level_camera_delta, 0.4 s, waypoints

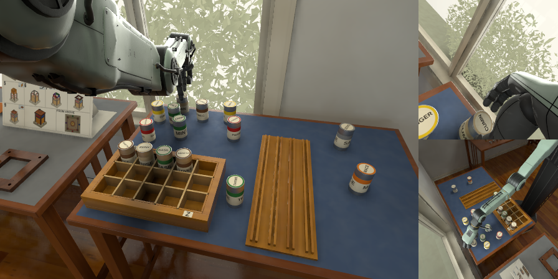R -128 516 987, 0 100 0, -6 0 100, 56, tips 19 19 149, 31 93 150, 8 94 150, -14 48 80. Base. Camera 622, -2 61 79, 100 3 0

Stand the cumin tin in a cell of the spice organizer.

R500520500500500500485t500507500i500491500m500491500r500500500 B500500500
